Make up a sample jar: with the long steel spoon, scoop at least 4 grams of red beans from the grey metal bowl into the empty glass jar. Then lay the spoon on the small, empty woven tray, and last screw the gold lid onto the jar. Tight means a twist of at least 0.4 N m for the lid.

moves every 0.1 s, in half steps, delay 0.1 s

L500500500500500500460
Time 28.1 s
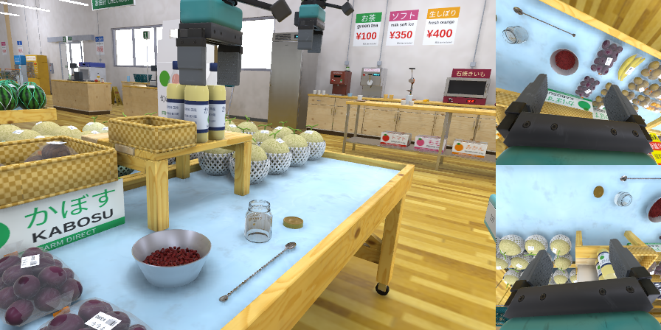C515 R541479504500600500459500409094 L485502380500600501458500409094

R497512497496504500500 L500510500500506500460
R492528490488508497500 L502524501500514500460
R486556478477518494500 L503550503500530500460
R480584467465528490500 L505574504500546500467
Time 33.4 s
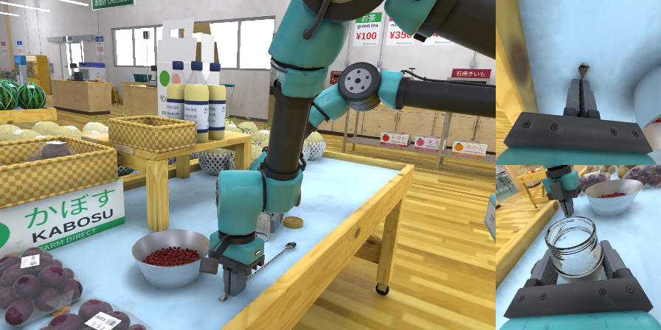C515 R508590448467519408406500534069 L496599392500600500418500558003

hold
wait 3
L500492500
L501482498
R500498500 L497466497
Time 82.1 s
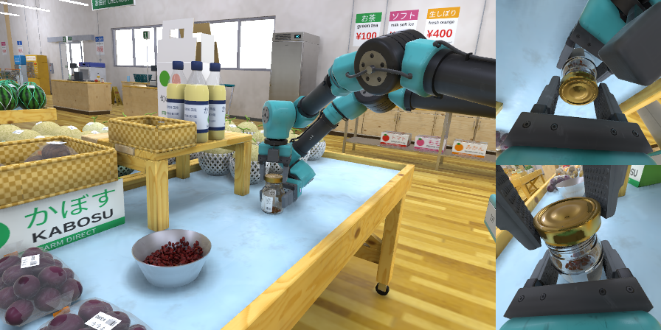C515 R521590495444519419418500557069 L520574497500600500598500478058

L503506499
L500512500
L500518500
L500520500
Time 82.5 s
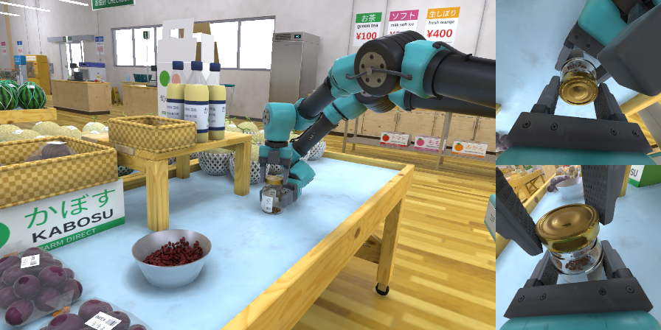C515 R521590495444519419418500557069 L521576497500600500598500478058

L500512500
hold
L500510500
hold
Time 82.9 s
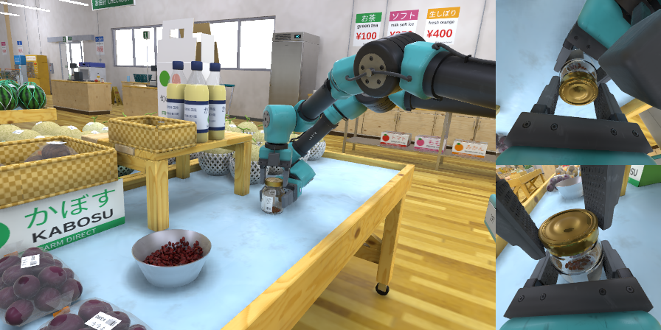C515 R521590495444519419418500557069 L521577497500600500598500478058

hold
L500510500500522500500
L500510500500550500500
L500510500500576500500
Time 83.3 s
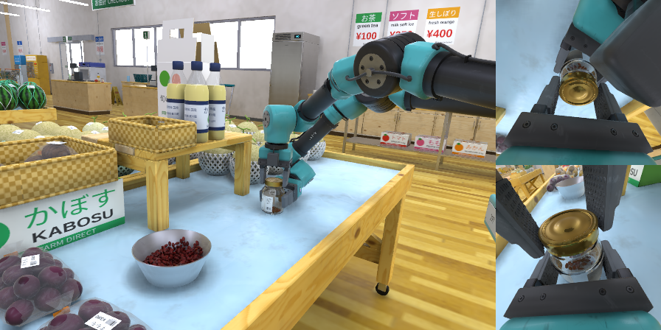C515 R521590495444519419418500557069 L521577497500600500594500467058

L500510500500594500500
L500510500500602500500
L501508498498604499500
L503508499498604499500
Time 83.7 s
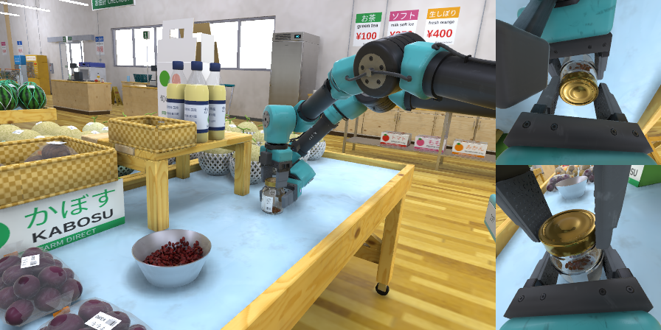C515 R521590495444520419418500557069 L520577497500600500552500415058

L503508499500604500500
L503508499498604499500
L502508496498604499500
L502508496498604499500
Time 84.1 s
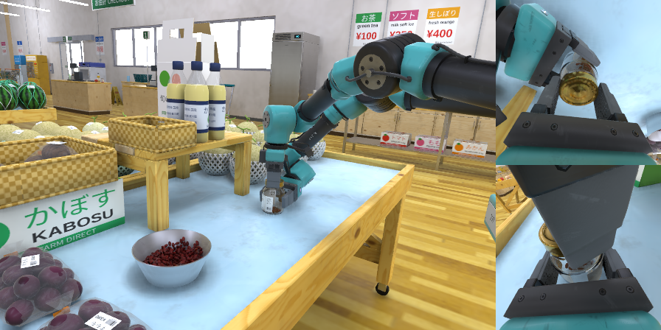C515 R521590495444520419418500557069 L520577497500600500478500403058

L502508496498606499500
L502508496498606499500
L502506496498604499500
L502506496498604499500
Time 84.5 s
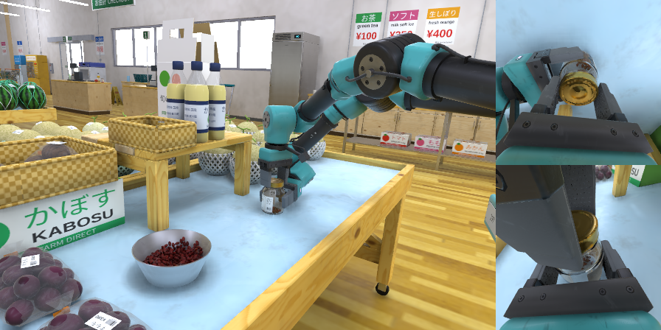C515 R521590495445520419418500557069 L521577497500600501416500446058

L500506496498606499500
L500506496500604500500
L500506496500604500500
L500506496498604499500
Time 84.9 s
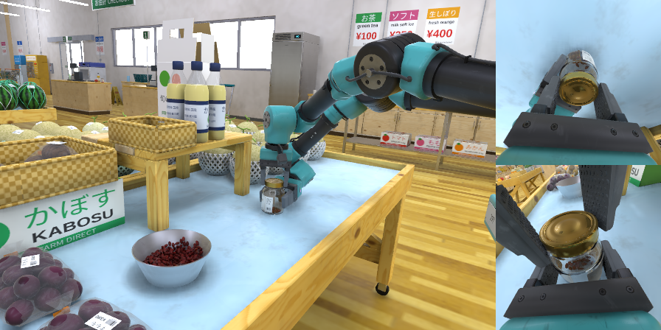C515 R521590495445520419418500557069 L521577497500600501402500520058

L497506497498604499500
L497506497500604500500
L497504497500604500500
L497504497500604500500
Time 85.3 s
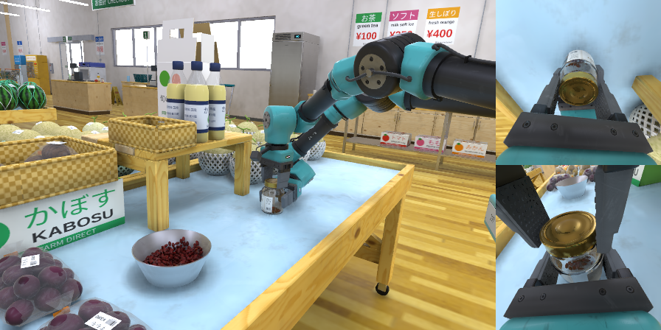C515 R520590495444520419418500557069 L521578497500600501444500583058

L496504498500606500500
L496504498500602500500
L496504498500592500500
L498504499500576500500
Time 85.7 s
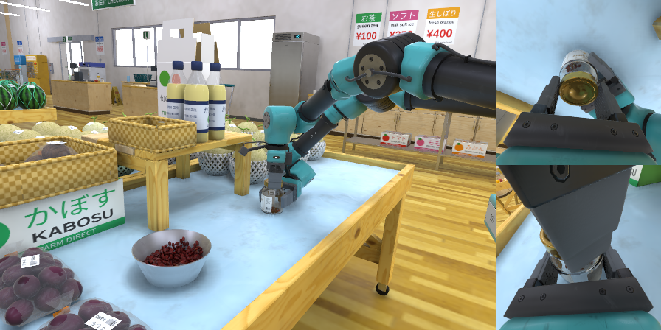C515 R520590495443519420419500558069 L521578497500600500514500599058

L498504499500562500500
L500504500500550500500
L498504499500534500500
hold
